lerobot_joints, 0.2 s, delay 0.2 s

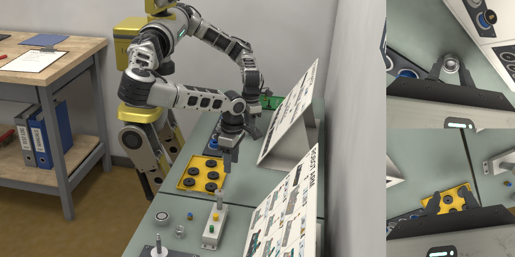R joints 102 80 -121 115 -97 72 -131, 351 -371 92, 0 0 -100, -23 -97 0, 52. L joints 58 13 -83 94 59 -91 106, 374 -9 24, 0 -1 -100, 46 -89 1, 39. Torso joints 435. Base. Camera 476 -1458 821, -19 85 -48, 98 21 -1
{"right_j1.pos": 102.4, "right_j2.pos": 80.4, "right_j3.pos": -121.4, "right_j4.pos": 115.4, "right_j5.pos": -96.6, "right_j6.pos": 71.8, "right_j7.pos": -131.4, "right_grip.pos": 47, "left_j1.pos": 57.9, "left_j2.pos": 13.3, "left_j3.pos": -82.6, "left_j4.pos": 94.4, "left_j5.pos": 59.0, "left_j6.pos": -91.2, "left_j7.pos": 105.7, "left_grip.pos": 35, "t1.pos": 435.0, "forward.pos": 0.0, "left.pos": 0.0, "turn_left.pos": 0.0}

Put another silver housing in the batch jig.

{"right_j1.pos": 102.4, "right_j2.pos": 80.4, "right_j3.pos": -121.3, "right_j4.pos": 115.4, "right_j5.pos": -96.6, "right_j6.pos": 71.9, "right_j7.pos": -131.3, "right_grip.pos": 47, "left_j1.pos": 60.9, "left_j2.pos": 17.3, "left_j3.pos": -78.1, "left_j4.pos": 105.1, "left_j5.pos": 63.7, "left_j6.pos": -98.6, "left_j7.pos": 109.8, "left_grip.pos": 0, "t1.pos": 435.0, "forward.pos": 0.0, "left.pos": 0.0, "turn_left.pos": 0.0}
